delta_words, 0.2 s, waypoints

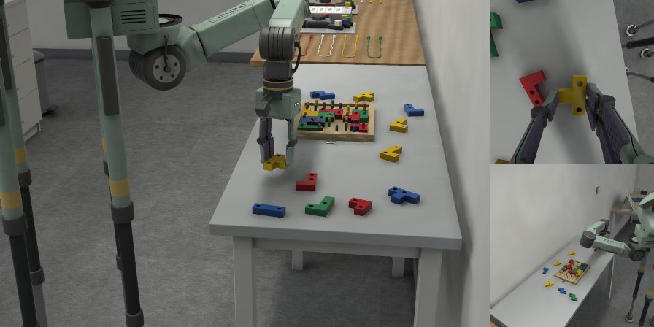R 58 602 1473, 0 100 -1, -88 0 48, 42. Base. Camera 662, -1 39 92, 100 2 0

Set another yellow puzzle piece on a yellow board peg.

R right 27 up 3 away 53 ccw 18 close 6 B500500500
